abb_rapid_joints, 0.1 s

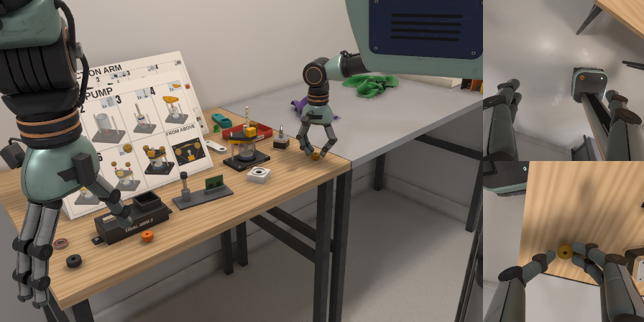R joints -10 41 84 42 -75 2, 355 -488 31, 0 0 -100, 100 -10 0, 24, tips 0 -21 144, 12 21 146, -12 20 146. L joints -40 133 125 -84 34 -41, 376 356 265, 0 0 -100, 0 -100 0, 126, tips 0 75 145, 12 -74 147, -12 -74 147. Torso joints 862. Base. Camera 4 639 586, 42 -79 -45, -89 -45 -5
T_ROB_R: MoveAbsJ [-10.4,40.9,84.2,41.7,-75.2,1.7], vmax, fine, tool0;
T_ROB_R: g_MoveTo 23.9;
T_ROB_R: Set_thumb [0.0,-20.7,144.4];
T_ROB_R: Set_index [11.5,20.8,145.8];
T_ROB_R: Set_middle [-11.5,19.9,145.8];
T_ROB_L: MoveAbsJ [-40.1,133.1,125.4,-84.5,34.1,-41.2], vmax, fine, tool0;
T_ROB_L: g_MoveTo 126.1;
T_ROB_L: Set_thumb [0.0,75.1,145.4];
T_ROB_L: Set_index [11.5,-74.1,146.5];
T_ROB_L: Set_middle [-11.5,-74.1,146.5];
Set_torso [862.1];
Set_base [0.0,0.0,0.0];

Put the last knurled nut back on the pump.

T_ROB_R: MoveAbsJ [-9.7,39.3,82.0,40.3,-74.0,0.5], vmax, fine, tool0;
T_ROB_R: g_MoveTo 28.3;
T_ROB_R: Set_thumb [0.0,-23.5,145.0];
T_ROB_R: Set_index [11.5,21.9,146.3];
T_ROB_R: Set_middle [-11.5,22.4,146.5];
T_ROB_L: MoveAbsJ [-40.0,133.0,125.4,-84.6,34.2,-41.1], vmax, fine, tool0;
Set_base [0.0,-0.1,0.0];
